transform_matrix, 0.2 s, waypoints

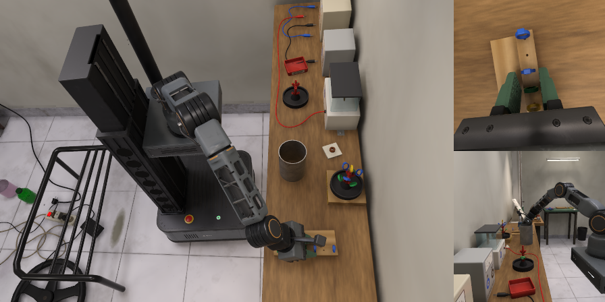R 451 -505 42, 60 -2 -80, -4 -100 -1, 29. Base. Camera 376 -771 1028, -13 52 -84, 99 1 -15
matrix: 0.795 -0.038 0.605 0.451 -0.036 -0.999 -0.016 -0.505 0.605 -0.009 -0.796 0.042; gripper: 0.029
base: 0.000 0.000 0.000

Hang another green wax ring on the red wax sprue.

matrix: 0.794 -0.038 0.606 0.451 -0.038 -0.999 -0.014 -0.505 0.606 -0.012 -0.795 0.042; gripper: 0.019
